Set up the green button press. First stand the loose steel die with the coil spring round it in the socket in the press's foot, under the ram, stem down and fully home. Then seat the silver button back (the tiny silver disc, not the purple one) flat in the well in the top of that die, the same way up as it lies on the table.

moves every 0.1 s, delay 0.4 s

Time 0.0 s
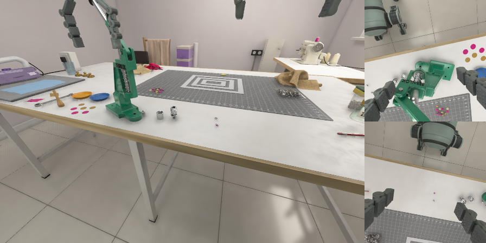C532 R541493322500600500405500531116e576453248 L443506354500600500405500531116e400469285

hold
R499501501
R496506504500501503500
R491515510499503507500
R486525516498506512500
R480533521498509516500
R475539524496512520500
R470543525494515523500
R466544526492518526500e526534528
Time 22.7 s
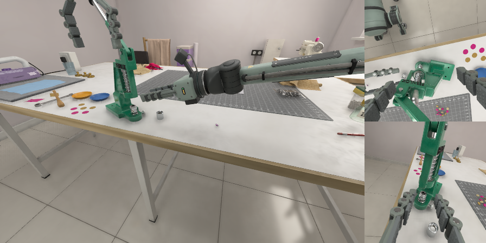C532 R475539354413531538540500592040e595499282 L443506354500600500405500531116e400469285

hold
hold
hold
hold
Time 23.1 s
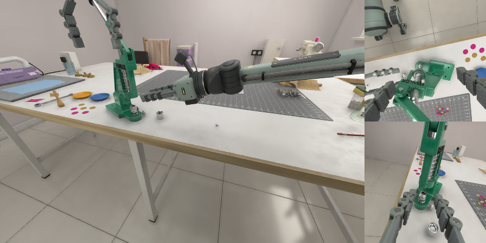C532 R475539354413531538540500592040e595499282 L443506354500600500405500531116e399469285

hold
hold
hold
hold
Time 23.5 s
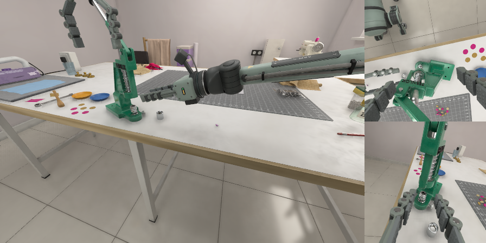C532 R475539354413531538540500592040e595499282 L443506354500600500405500531116e399469285

done
